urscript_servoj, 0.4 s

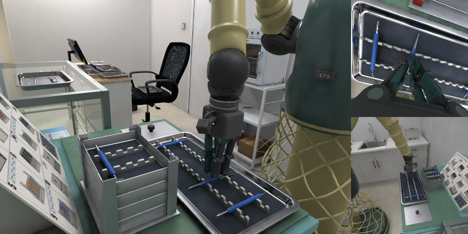R joints 135 2 21 112 -36 -30 57, 686 -60 64, 1 0 -100, -21 -98 0, 12. Torso joints 660. Camera 1109 224 375, -66 -67 -35, -72 69 3
servoj([2.3572, 0.0427, 0.3659, 1.9486, -0.6226, -0.5154, 1.0028])
rq_move(227)
set_torso([0.660])

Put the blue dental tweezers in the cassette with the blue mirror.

servoj([2.3515, 0.0410, 0.3634, 1.9473, -0.6244, -0.5094, 1.0008])
